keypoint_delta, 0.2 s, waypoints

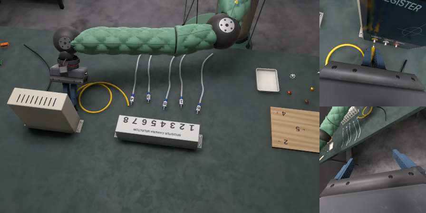R -205 689 1191, 4 61 -79, -94 29 18, 110. L -327 863 546, -9 81 -58, -99 0 15, 11. Camera 901, -2 86 52, 100 3 0

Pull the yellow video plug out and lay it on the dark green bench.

R500500500 L500501503510500499490499502
